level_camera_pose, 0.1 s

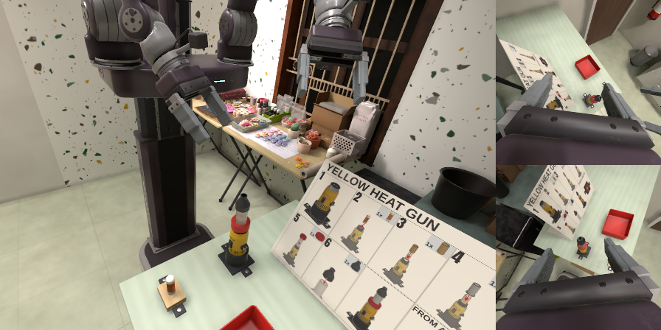R -48 198 460, 63 73 -25, -36 0 -93, 94. L 163 103 451, -4 71 -71, -100 0 5, 94. Base. Camera 1363, 5 52 85, 99 -10 0
R488549365563573475464500407094 L541526363496571429400500505094 B500500500

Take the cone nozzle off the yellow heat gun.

R488555365563573475464499407094 L541532363
